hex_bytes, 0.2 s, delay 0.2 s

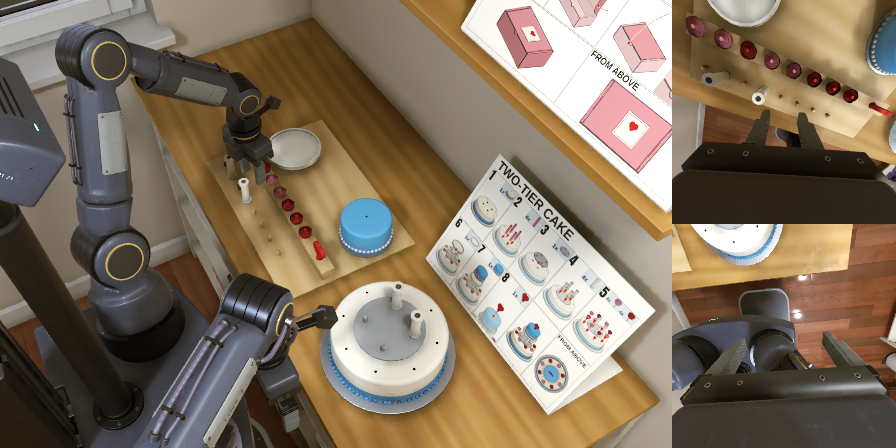R -101 906 415, 0 100 0, 47 0 -88, 110. L -196 1088 1008, 1 100 0, 71 -1 -70, 39. Base. Camera 1238, -1 78 62, 100 1 0

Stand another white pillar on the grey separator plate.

8037FB8008008008000008097808AC8028087C5A52800800800
